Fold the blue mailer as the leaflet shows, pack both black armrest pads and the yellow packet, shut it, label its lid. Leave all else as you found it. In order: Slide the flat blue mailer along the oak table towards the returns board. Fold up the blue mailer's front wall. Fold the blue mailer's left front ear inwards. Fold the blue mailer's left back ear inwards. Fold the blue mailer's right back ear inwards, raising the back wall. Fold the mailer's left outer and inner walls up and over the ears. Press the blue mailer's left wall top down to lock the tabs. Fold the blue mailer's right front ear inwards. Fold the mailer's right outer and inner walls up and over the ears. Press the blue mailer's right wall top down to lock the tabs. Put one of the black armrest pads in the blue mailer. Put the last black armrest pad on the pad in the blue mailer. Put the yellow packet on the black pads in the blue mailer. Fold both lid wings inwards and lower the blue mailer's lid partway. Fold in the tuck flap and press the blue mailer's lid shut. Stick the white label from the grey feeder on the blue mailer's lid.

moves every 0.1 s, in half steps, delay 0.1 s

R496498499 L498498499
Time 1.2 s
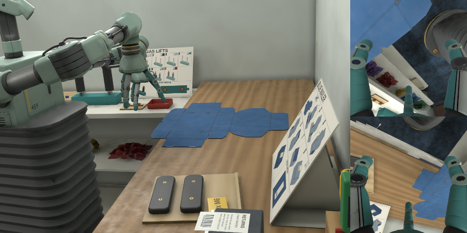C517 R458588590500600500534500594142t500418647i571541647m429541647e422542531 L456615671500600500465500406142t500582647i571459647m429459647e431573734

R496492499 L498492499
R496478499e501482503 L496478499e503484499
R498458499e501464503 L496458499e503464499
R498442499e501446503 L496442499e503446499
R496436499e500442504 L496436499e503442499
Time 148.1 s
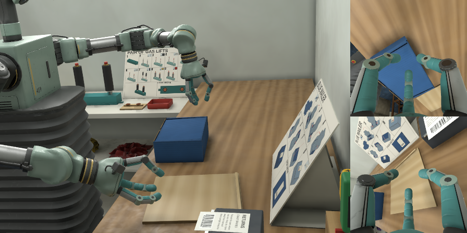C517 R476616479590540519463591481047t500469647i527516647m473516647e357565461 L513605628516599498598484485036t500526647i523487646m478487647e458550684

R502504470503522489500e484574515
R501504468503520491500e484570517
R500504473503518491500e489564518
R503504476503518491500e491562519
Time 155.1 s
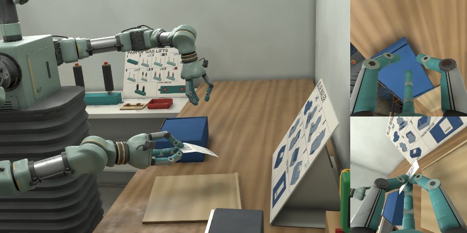C517 R491607515590517539484598493000t500492646i506503646m495503646e369598474 L513605628516599498598484485036t500526647i523487646m478487647e458550684

R485498640e527604592
R485498638e532592593
R483496641499498498500e535582596
R485496632
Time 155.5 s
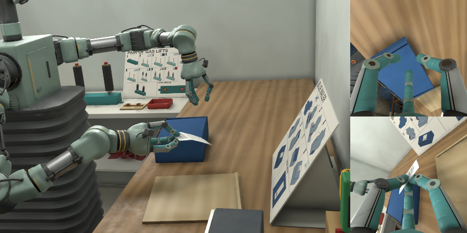C517 R489607542590517540484599493000t500492646i506503646m495503646e374619493 L513605628516599498598484485036t500526647i523487646m478487647e458550684

R487496612
R489496591e525548584
R490498578e517564620
R492498565e507584686
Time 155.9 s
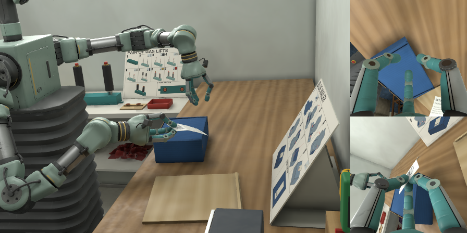C517 R487606559590517541485599493000t500492646i506503646m495503646e378629509 L513605628516599498598484485036t500526647i523487646m478487647e458550684

R493498546e503574693
R494500523e502542633
hold
hold
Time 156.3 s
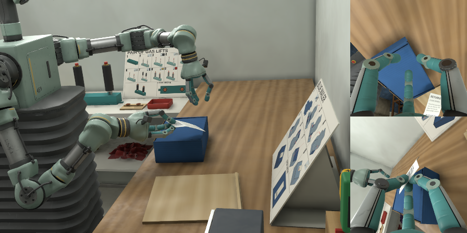C517 R486607566590517541485599493000t500492646i506503646m495503646e378639533 L513605629516599498598484485036t500526647i523487646m478487647e458550684

hold
hold
R498496501
hold
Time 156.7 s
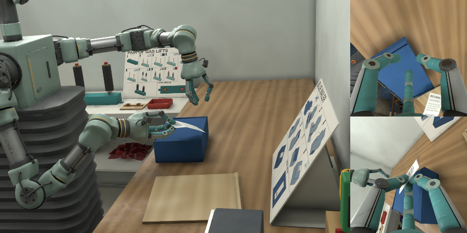C517 R486607565590517541485599493000t500492646i506503646m495503646e377639534 L513605628516599498598484485036t500526647i523487646m478487647e458550684

hold
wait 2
R497498497
hold
hold
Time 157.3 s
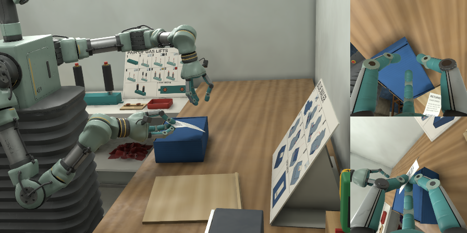C517 R486607565590517541485599493000t500492646i506503646m495503646e378639533 L513605629516599498598484485036t500526647i523487646m478487647e458550684

hold
R500490479502500493500
R501484456507498488500
R504478436509498481500
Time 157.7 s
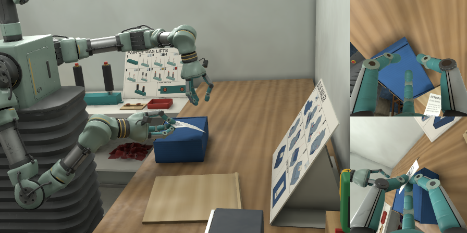C517 R486606564590515541486599493000t500492646i506503646m495503646e377639533 L513605629516599498598484485036t500526647i523487646m478487647e458550684

R504478430511498480500
R505476432510498478500
R505478432510498478500
R505476432510498478500
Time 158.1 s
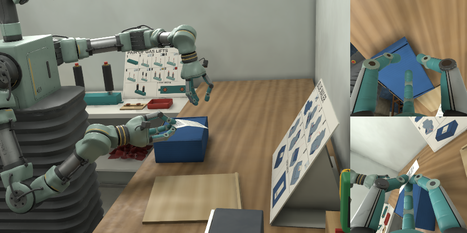C517 R487602552590502543498600499000t500492646i506503646m495503646e374638525 L513605628516599498598484485036t500526647i523487646m478487647e458550684

R503476432510498478500
R503476432510498478500
R504478436511500480500
R503484455508500485500
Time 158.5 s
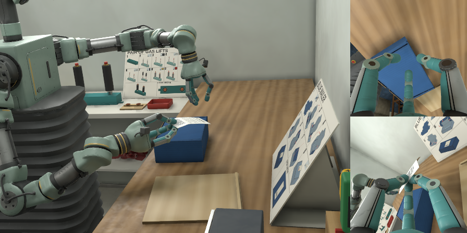C517 R488598539589487544512599506000t500492646i506503646m495503646e372635516 L513605628516599498598484485036t500526647i523487646m478487647e458550684

hold
R499494496
hold
hold
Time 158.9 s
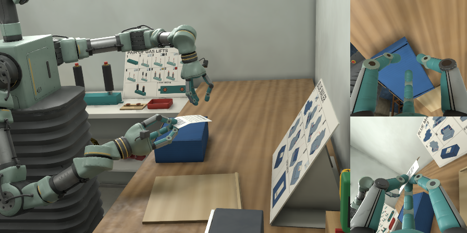C517 R489597536588483544515598508000t500492646i506503646m495503646e372634515 L513605628516599498598484485036t500526647i523487646m478487647e458550684

hold
Re498488473
Re494472445
Re491458421
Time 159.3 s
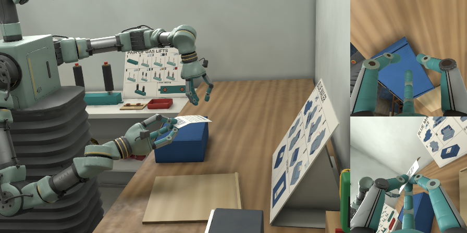C517 R489597536588483544515598508000t500492646i506503646m495503646e371633511 L513605628516599498598484485036t500526647i523487646m478487647e458550684

Re493452419
Re498448421
Re503446426
Re505446434
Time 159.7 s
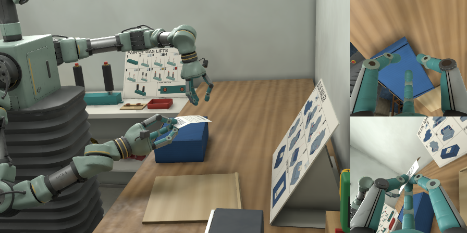C517 R489597536588483544515598508000t500492646i506503646m495503646e369624497 L513605628516599498598484485036t500526647i523487646m478487647e458550684

hold
hold
hold
hold
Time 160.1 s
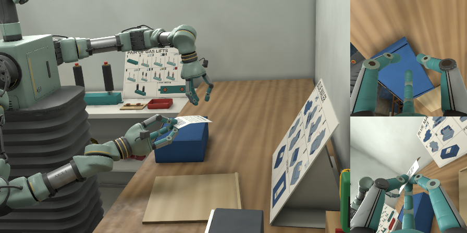C517 R489597536588483543515598508000t500492646i506503646m495503646e370620492 L513605628516599498598484485036t500526647i523487646m478487647e458550684

R500484487503506495500
R504472472507516489500
R507458454514524483500e504506505
R504450444517528478500e504506507
R501442439518530476500e504512513
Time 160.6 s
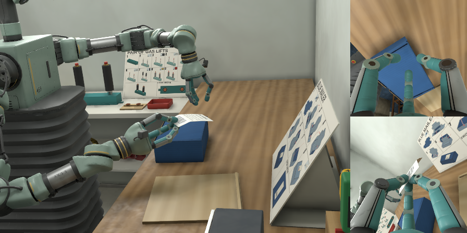C517 R490593530591475534522597511000t500492646i506503646m495503646e369620492 L513605628516599498598484485036t500526647i523487646m478487647e458550684

R494442439517530474500
R490446447515528475500
R489456455512522478500
R490470472508514485500
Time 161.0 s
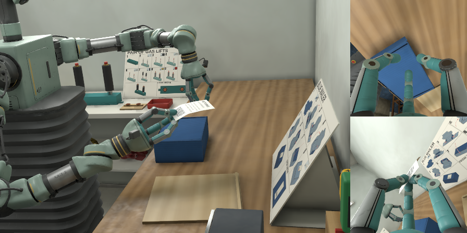C517 R490583519590460516538591515000t500492646i506503646m495503646e369623496 L513605628516599498598484485036t500526647i523487646m478487647e458550684

hold
R497492497
hold
hold
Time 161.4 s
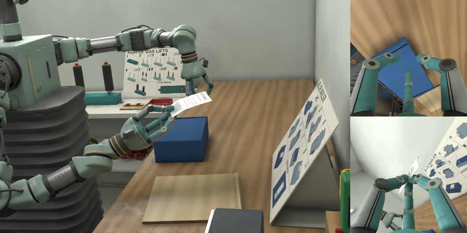C517 R489581516589455511543589516000t500492646i506503646m495503646e369624496 L513605628516599498598484485036t500526647i523487646m478487647e458550684

hold
hold
hold
R499496504
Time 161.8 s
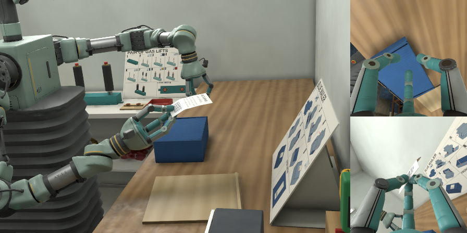C517 R489581516589455511543589516000t500492646i506503646m495503646e369624496 L513605628516599498598484485036t500526647i523487646m478487647e458550684

hold
hold
R497496503
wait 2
Re506490492
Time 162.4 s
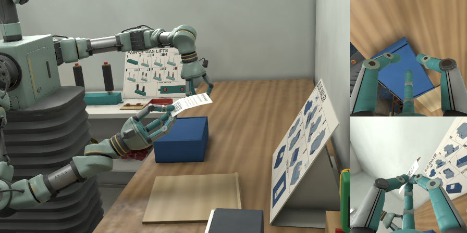C517 R489581517589455511543589516000t500492646i506503646m495503646e369624497 L513605628516599498598484485036t500526647i523487646m478487647e458550684

R499496502e507472469
Re510454449
Re513442438
Re516436441
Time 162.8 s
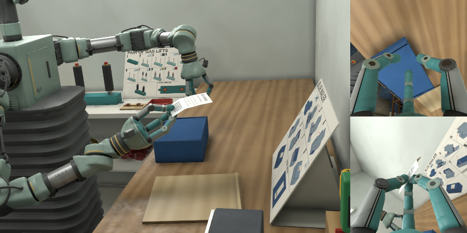C517 R489581517589455511543589516000t500492646i506503646m495503646e370620493 L513605628516599498598484485036t500526647i523487646m478487647e458550684

Re519434444
Re521434450
Re524436455
Re526438461
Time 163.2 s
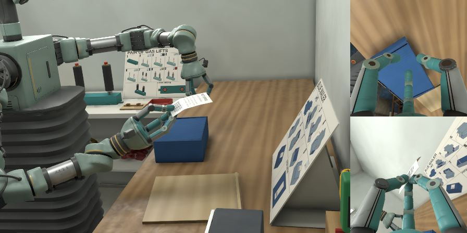C517 R489581517589455511543589516000t500492646i506503646m495503646e373607481 L513605628516599498598484485036t500526647i523487646m478487647e458550684

Re528438467
Re529440471
Re528442475
Re529446479
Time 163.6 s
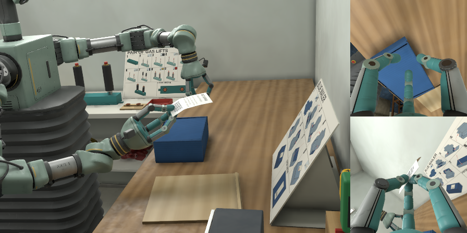C517 R489581517589455511543589516000t500492646i506503646m495503646e377596475 L513605628516599498598484485036t500526647i523487646m478487647e458550684

Re530446483
Re531448485
Re532448488
Re533450490
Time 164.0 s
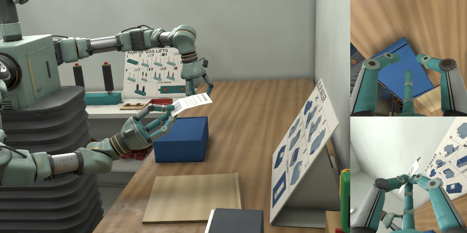C517 R489581517589455511543589516000t500492646i506503646m495503646e380589472 L513605628516599498598484485036t500526647i523487646m478487647e458550684

Re534452494
Re534452496
Re533454499
Re534456500
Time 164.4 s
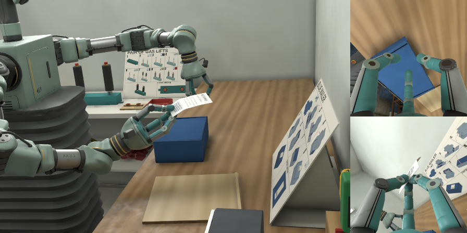C517 R489581517589455511543589516000t500492646i506503646m495503646e386578470 L513605628516599498598484485036t500526647i523487646m478487647e458550684

Re536452502
Re539454505
Re540452507
Re538456509
